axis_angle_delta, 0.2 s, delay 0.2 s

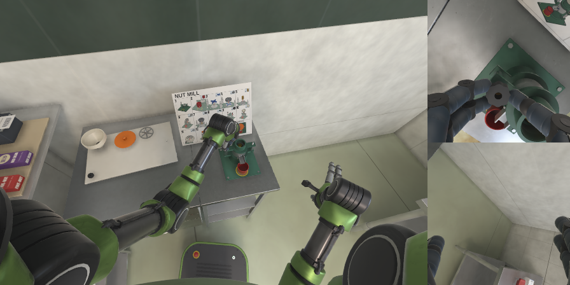R 388 -392 246, 69 -38 -62, 55 -30 78, 126, tips 0 -75 146, 12 74 147, -12 74 147. L 595 -31 146, 1 4 -100, 77 -64 -2, 18, tips 0 19 145, 12 -17 146, -12 -15 146. Base. Camera 103 4 918, 54 4 -84, 7 -100 0

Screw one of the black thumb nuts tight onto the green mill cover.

right position: 0.0 0.0 0.0; thumb: 0.0 0.0 0.0; index: 0.0 0.0 0.0; middle: 0.0 0.0 0.0
left position: -0.2 0.0 -1.1; rotation: 0.01 0.01 -1.00 14.5; gripper: 0.4; thumb: 0.0 -0.8 -0.3; index: 0.0 0.9 -0.3; middle: 0.0 0.4 -0.1
base: 0.0 0.0 0.0
